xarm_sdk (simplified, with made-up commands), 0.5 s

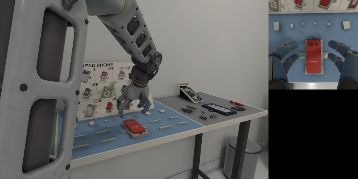R 865 91 82, 33 36 -87, 73 -68 0, 72, tips 18 -44 145, 18 44 145, -18 46 145, -18 -49 146. Base. Camera 279 -164 323, 90 37 -23, 38 -92 0
arm.set_servo_cartesian([864.9, 91.1, 82.5, -179.9, -29.3, 47.2])
arm.set_gripper_position(487)
arm.move_thumb(18.4, -43.9, 145.4)
arm.move_index(18.4, 44.3, 144.9)
arm.move_middle(-18.4, 46.1, 145.3)
arm.move_ring(-18.4, -49.2, 146.1)
base.move(0.0, 0.0, 0.0)

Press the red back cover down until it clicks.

arm.set_servo_cartesian([815.1, 81.9, 145.5, -190.0, -21.4, 49.5])
arm.set_gripper_position(502)
arm.move_thumb(18.4, -45.5, 146.6)
arm.move_index(18.4, 45.5, 146.4)
arm.move_middle(-18.4, 45.6, 146.8)
arm.move_ring(-18.4, -46.6, 146.9)
